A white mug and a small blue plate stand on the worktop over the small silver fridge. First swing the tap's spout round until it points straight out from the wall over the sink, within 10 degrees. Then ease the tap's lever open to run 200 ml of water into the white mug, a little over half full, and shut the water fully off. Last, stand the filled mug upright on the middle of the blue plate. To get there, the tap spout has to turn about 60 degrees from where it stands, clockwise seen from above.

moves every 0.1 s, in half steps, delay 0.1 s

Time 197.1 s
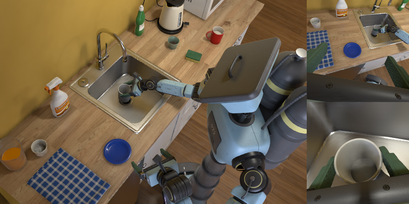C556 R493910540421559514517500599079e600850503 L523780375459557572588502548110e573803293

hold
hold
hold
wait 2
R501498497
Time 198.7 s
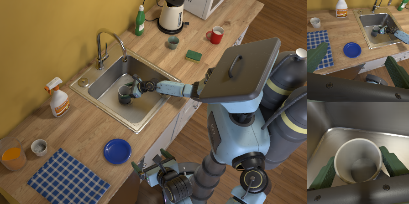C556 R493913540421559513517501599079e599849504 L523780375459557572588502548110e573803293

R502498499
hold
hold
hold
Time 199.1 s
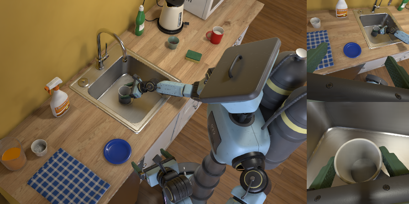C556 R493913540421560514517500599079e599850503 L523780375459557572588502548110e573803293

hold
hold
R498500501500500500531 L499506510
R498498501 L498516522
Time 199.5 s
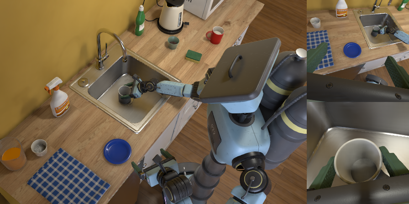C556 R493912540421560514517500599086e599849504 L523780376459557572588502548110e573803294

R504492500 L496530543500502500500
R512478498500502500509 L493542563
R522460499 L492550577500502500500
R530440502500502500490 L491556584499502498500
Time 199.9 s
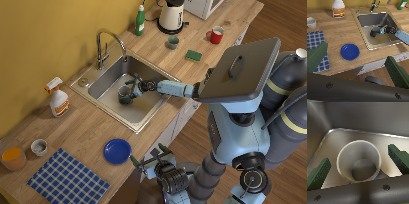C556 R496906540421559515518500598103e603850502 L521790390461557572589502546110e569808300

R530426518500504500500 L490558585
R529420537499506498485 L490560587500502500500
R520422553499508498500 L490558587500504500500
R511422562499510498484 L490558585
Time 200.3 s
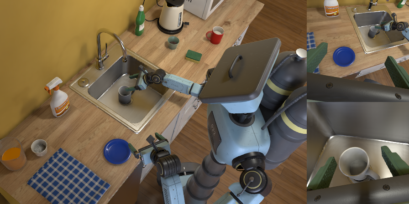C556 R502891547422560518522500597085e610849503 L519801406462558573589502545110e563815312

R495422566501512497500 L490560585500502500500
R482424567501510497486 L491560584500502500500
R468424563500510500500 L491558584499502498500
R460426560500510500491e447482536 L490558587499502498500
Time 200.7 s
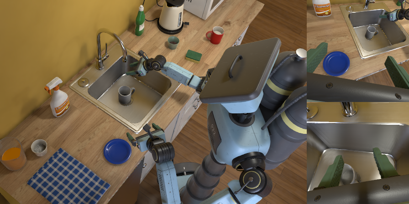C556 R498873562425561524531500595050e605846511 L517816427464558573590501543110e560822326

R454432554499508498500e438478536 L490558587500504500500
R449432553499506498495 L490558585
R442436545500504500500 L489558584502502499500
R439440538 L491558584501502497500
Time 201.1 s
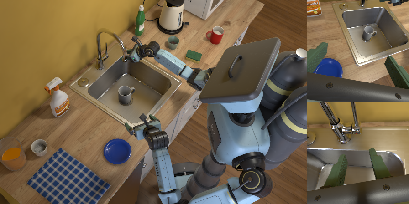C556 R488860572426562527534500594043e591840519 L514827443466558574591501541110e559826341

R437444530500502500500 L491560584499502498500
R443452524 L490558585500502500500
R457466517 L490558585500502500500
R473480510500500500497 L491558584500502500500
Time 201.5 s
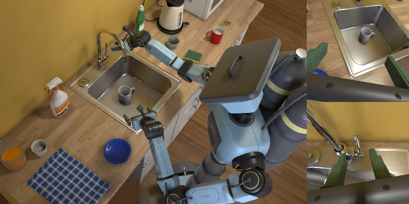C556 R475850578427562528535500594043e579832525 L512841464468559574592500539110e559828356

R489492504 L492552577500502500500
R496496502 L492548568500502500500
L493534549
L496520530
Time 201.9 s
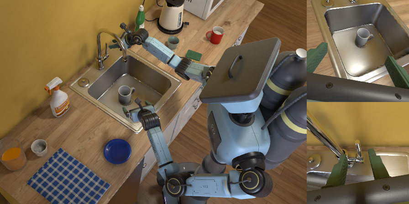C556 R474849578427562528535500594040e577830525 L511850477469559575593501538110e561827370

L497510511e496492509
Le496494500
hold
hold
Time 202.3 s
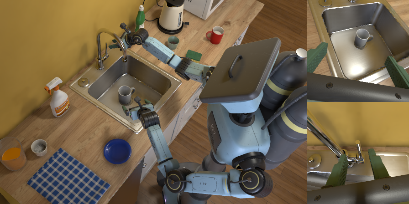C556 R474849578427562528535500594040e577830525 L510851478469559575593500538110e561826371

hold
hold
hold
R501502502
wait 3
R493504504
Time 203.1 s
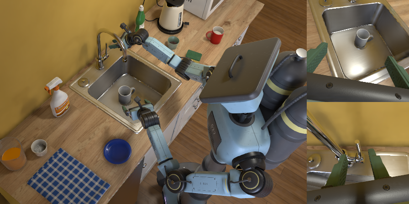C556 R474849578427562528535500594040e577830525 L510851478469559575593500538110e561826371

R484510509500500500496
R474518512
R467524515500500500494
R465528515
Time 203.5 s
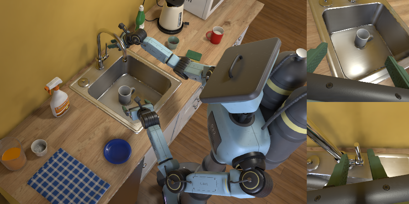C556 R470852580427562527535500594033e572828525 L510851478469559575592500538110e561826371

R468526513
R475522509
R483514507
R490508503
